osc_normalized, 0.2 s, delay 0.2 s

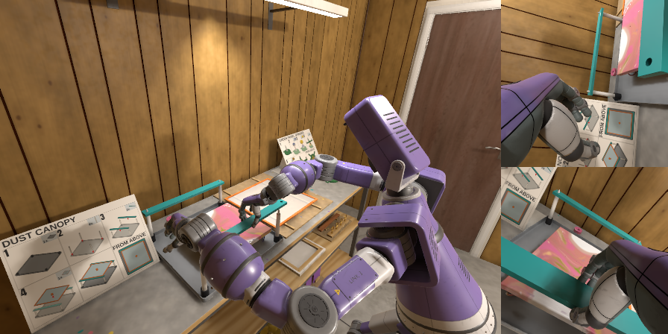R 523 185 1071, 8 9 -99, 99 -12 7, 35, tips 15 21 124, 23 71 125, 6 71 125, -10 43 56. L 603 484 1134, 59 32 -74, -64 74 -19, 38, tips 15 -20 125, 24 -73 126, 7 -73 125, -10 -40 66. Base. Camera 50 816 1644, 55 -74 -40, -80 -60 1

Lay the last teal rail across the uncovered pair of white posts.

[0.006, 0.007, -0.002, 0.000, 0.000, 0.000, 0.58, 0.000, 0.000, 0.000, 0.000, 0.000, 0.000, 0.000, 0.000, 0.000, 0.000, 0.000, 0.000, 0.000, 0.000, 0.000, 0.000, 0.000, 0.000, 0.21, 0.000, 0.000, 0.000, 0.000, 0.000, 0.000, 0.000, 0.000, 0.000, 0.000, 0.000, 0.000, 0.000, 0.000, 0.000]
